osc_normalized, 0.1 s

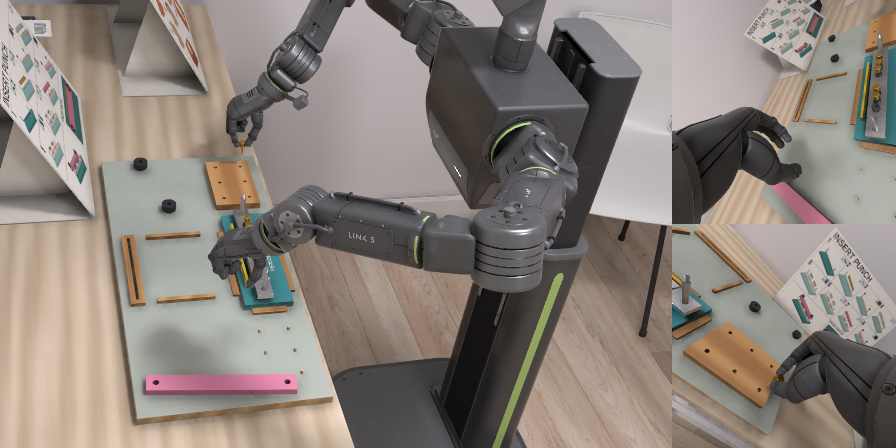R 433 -272 94, 1 0 -100, 100 -1 1, 3, tips 13 27 104, 13 48 106, 6 37 59, -8 34 53, -18 33 48. L 536 199 173, 1 0 -100, -76 64 -1, 30, tips 13 -18 105, 20 -61 105, 5 -61 105, -8 -34 56, -18 -33 50. Base. Camera 827 1305 1208, -29 -73 -62, -96 26 14

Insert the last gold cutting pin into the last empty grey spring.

[0.009, 0.096, 0.092, 0.000, 0.000, 0.000, 1.00, 0.000, 0.000, 0.000, 0.000, 0.000, 0.000, 0.000, 0.000, 0.000, 0.000, 0.000, 0.000, 0.000, 0.000, 0.000, 0.000, 0.000, 0.000, 0.000, 0.000, 0.000, 0.26, 0.000, 0.000, 0.000, 0.000, 0.000, 0.000, 0.000, 0.000, 0.000, 0.000, 0.000, 0.000, 0.000, 0.000, 0.000, 0.000, 0.000, 0.000]
